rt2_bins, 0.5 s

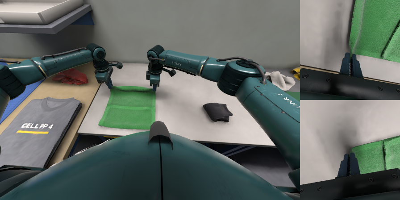R 540 9 856, 2 0 -100, -100 1 -2, 4. L 540 269 857, 2 0 -100, -100 0 -2, 4. Base. Head 4 52. Camera 105 5 1304, 61 4 -79, 7 -100 0

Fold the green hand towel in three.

0 97 128 158 127 114 128 255 97 127 157 129 115 128 255 128 128 128 128 128
